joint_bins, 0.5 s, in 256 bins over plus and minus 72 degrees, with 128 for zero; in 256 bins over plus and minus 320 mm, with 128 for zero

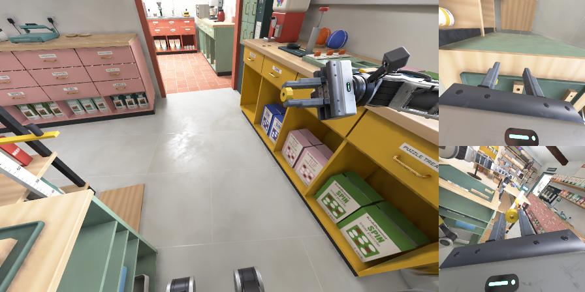R joints 109 77 -114 104 6 64 -142, 404 -191 269, 0 100 0, 71 0 70, 26. L joints 87 77 -82 41 -94 93 -38, 357 694 84, 0 0 -100, -3 -100 0, 49. Torso joints 278. Base. Head -7 43. Camera 124 -10 405, 72 -9 -69, -12 -99 0

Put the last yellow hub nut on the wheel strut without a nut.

128 127 128 127 128 128 128 38 128 128 128 127 128 128 129 114 128 127 128 140 128 128
